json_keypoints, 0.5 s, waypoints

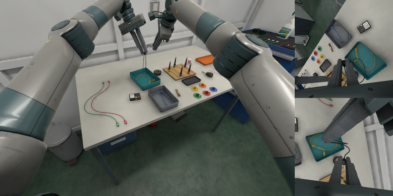R 871 117 258, 43 36 -83, 84 19 51, 11. L 801 169 254, -4 -42 -91, 0 91 -42, 11. Camera 139 18 531, 71 14 -68, 20 -98 0
{"right": {"points": [819.8, 74.4, 357.9, 858.0, 114.5, 250.4, 884.2, 120.4, 266.4]}, "left": {"points": [805.8, 219.3, 362.7, 800.7, 182.9, 247.4, 800.6, 154.5, 260.6]}}

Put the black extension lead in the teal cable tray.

{"right": {"points": [819.8, 82.1, 196.7, 862.7, 123.2, 92.0, 879.6, 127.1, 102.4]}, "left": {"points": [805.4, 212.7, 200.8, 800.3, 171.2, 87.9, 800.2, 153.0, 96.3]}}
